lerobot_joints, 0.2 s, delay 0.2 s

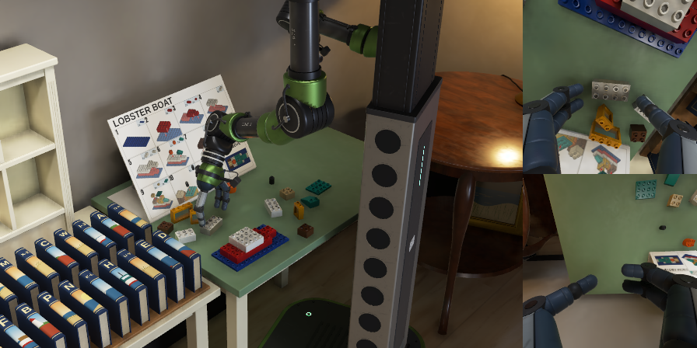R joints 4 -28 127 -41 -103 -88, 261 -305 995, 0 0 -100, 26 97 0, 30, tips 0 -24 130, 12 23 131, -12 23 131. L joints -25 -12 80 -37 -86 -60, 325 178 793, 0 0 -100, 7 100 0, 74, tips 0 46 146, 12 -45 146, -12 -45 146. Torso joints 811. Base. Camera -533 1718 1967, 36 -78 -51, -91 -42 1
{"right_j1.pos": 4.3, "right_j2.pos": -28.4, "right_j3.pos": 126.9, "right_j4.pos": -40.7, "right_j5.pos": -103.2, "right_j6.pos": -87.5, "right_grip.pos": 24, "right_thumb_x.pos": 0.0, "right_thumb_y.pos": -24.2, "right_thumb_z.pos": 129.5, "right_index_x.pos": 11.5, "right_index_y.pos": 22.6, "right_index_z.pos": 130.8, "right_middle_x.pos": -11.5, "right_middle_y.pos": 22.8, "right_middle_z.pos": 130.6, "left_j1.pos": -25.1, "left_j2.pos": -11.6, "left_j3.pos": 79.9, "left_j4.pos": -36.8, "left_j5.pos": -86.2, "left_j6.pos": -60.3, "left_grip.pos": 59, "left_thumb_x.pos": 0.0, "left_thumb_y.pos": 46.1, "left_thumb_z.pos": 145.5, "left_index_x.pos": 11.5, "left_index_y.pos": -44.8, "left_index_z.pos": 146.4, "left_middle_x.pos": -11.5, "left_middle_y.pos": -44.9, "left_middle_z.pos": 146.3, "t1.pos": 810.9, "forward.pos": 0.0, "left.pos": 0.0, "turn_left.pos": 0.0}

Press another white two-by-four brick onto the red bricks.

{"right_j1.pos": 4.3, "right_j2.pos": -28.4, "right_j3.pos": 126.9, "right_j4.pos": -40.7, "right_j5.pos": -103.2, "right_j6.pos": -87.5, "right_grip.pos": 24, "right_thumb_x.pos": 0.0, "right_thumb_y.pos": -24.2, "right_thumb_z.pos": 129.5, "right_index_x.pos": 11.5, "right_index_y.pos": 22.5, "right_index_z.pos": 131.1, "right_middle_x.pos": -11.5, "right_middle_y.pos": 22.6, "right_middle_z.pos": 130.5, "left_j1.pos": -25.0, "left_j2.pos": -10.9, "left_j3.pos": 77.9, "left_j4.pos": -36.9, "left_j5.pos": -85.0, "left_j6.pos": -59.5, "left_grip.pos": 58, "left_thumb_x.pos": 0.0, "left_thumb_y.pos": 45.9, "left_thumb_z.pos": 145.5, "left_index_x.pos": 11.5, "left_index_y.pos": -44.4, "left_index_z.pos": 146.4, "left_middle_x.pos": -11.5, "left_middle_y.pos": -44.5, "left_middle_z.pos": 146.3, "t1.pos": 810.9, "forward.pos": 0.1, "left.pos": 0.0, "turn_left.pos": 0.0}
